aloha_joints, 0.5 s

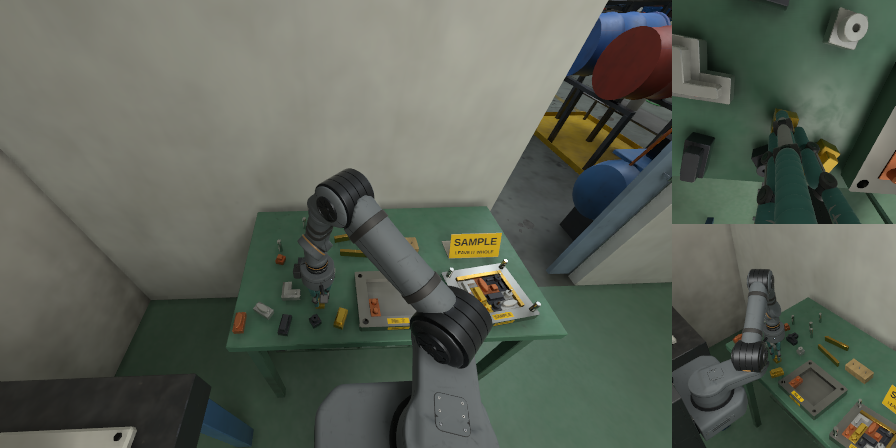R joints 14 -56 57 107 -4 19 -17, 478 201 857, 0 0 -100, 81 -59 0, 21. Torso joints 860. Base. Camera 21 165 1695, 70 -3 -72, -4 -100 0
[0.250, -0.982, 0.989, 1.868, -0.071, 0.331, -0.302, 0.16, 0.860, 0.000, 0.000, 0.000]

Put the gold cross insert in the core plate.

[0.268, -0.987, 0.835, 1.945, -0.096, 0.421, -0.337, 0.08, 0.860, 0.000, 0.000, 0.000]
